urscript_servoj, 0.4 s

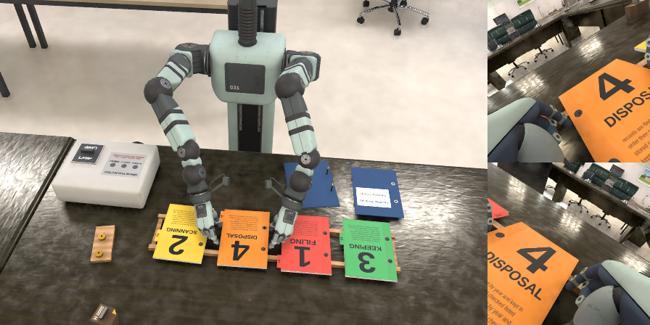R joints 105 11 50 67 24 -2 -17, 665 -17 31, -2 37 -93, 100 5 0, 36, tips 13 6 105, 13 72 105, 5 37 62, -8 34 56. L joints 115 -12 -27 76 -38 6 33, 658 149 28, 2 -37 -93, -100 -5 0, 36, tips 13 -6 104, 13 -72 105, 5 -37 62, -8 -34 55. Torso joints 593. Base. Camera 1479 166 1170, -70 -9 -71, -13 99 0
servoj([1.8249, 0.1857, 0.8696, 1.1756, 0.4223, -0.0401, -0.2982]) # right
rq_move(141) # right
set_thumb([0.013, 0.006, 0.105]) # right
set_index([0.013, 0.072, 0.105]) # right
set_middle([0.005, 0.037, 0.062]) # right
set_ring([-0.008, 0.034, 0.056]) # right
servoj([2.0041, -0.2093, -0.4658, 1.3217, -0.6560, 0.1106, 0.5709]) # left
rq_move(142) # left
set_thumb([0.013, -0.006, 0.104]) # left
set_index([0.013, -0.072, 0.105]) # left
set_middle([0.005, -0.037, 0.062]) # left
set_ring([-0.008, -0.034, 0.055]) # left
set_torso([0.593])
set_base([0.000, 0.000, 0.0000])

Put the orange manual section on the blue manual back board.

servoj([1.8129, 0.1814, 0.8659, 1.1685, 0.4144, -0.0347, -0.2996]) # right
rq_move(139) # right
set_thumb([0.013, 0.005, 0.105]) # right
set_index([0.013, 0.073, 0.105]) # right
set_ring([-0.009, 0.034, 0.056]) # right
servoj([1.9921, -0.2087, -0.4628, 1.3150, -0.6478, 0.1162, 0.5708]) # left
rq_move(143) # left
set_middle([0.006, -0.037, 0.062]) # left
set_ring([-0.009, -0.034, 0.056]) # left
set_base([0.000, 0.000, -0.0001])
